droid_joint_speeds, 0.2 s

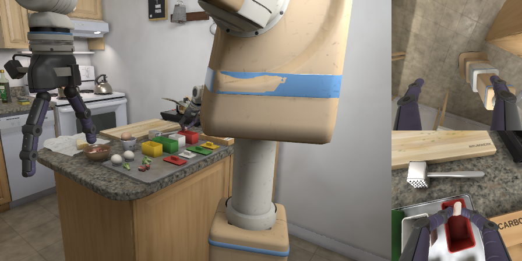R joints 24 30 55 46 -13 -52 80, 378 -750 988, 42 -35 -84, -64 -77 0, 11, tips 0 -13 146, 0 14 146. L joints 114 48 -102 133 -84 16 -95, 294 284 1222, 0 0 -100, 0 -100 0, 126, tips 0 75 146, 0 -74 147. Torso joints 742. Base. Camera -10 661 1376, 22 -94 -27, -97 -23 1

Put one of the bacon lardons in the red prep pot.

[-0.01, -0.01, 0.00, 0.03, 0.00, -0.01, 0.00, 1.00, 0.000, 0.000, 0.000, 0.000, 0.000, 0.000, 0.00, 0.00, 0.00, 0.00, 0.00, 0.00, 0.00, 0.00, 0.000, 0.000, 0.000, 0.000, 0.000, 0.000, 0.000, 0.000, 0.000, 0.00]
